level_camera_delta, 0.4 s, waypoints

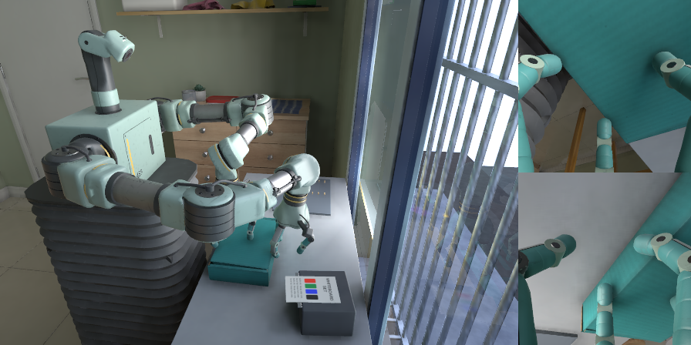R 62 586 734, -13 99 2, -98 -14 17, 64, tips 0 -40 147, 35 20 147, -34 20 146. L -95 560 763, -2 100 1, 98 2 -17, 94, tips 0 58 147, 47 -27 146, -46 -27 147. Base. Camera 626, -1 44 90, 100 2 0

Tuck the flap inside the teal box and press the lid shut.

R498500500500498500504t500500500i501502500m499504500 L500506501501499505498t500495500i501499500m498500499 B500500500
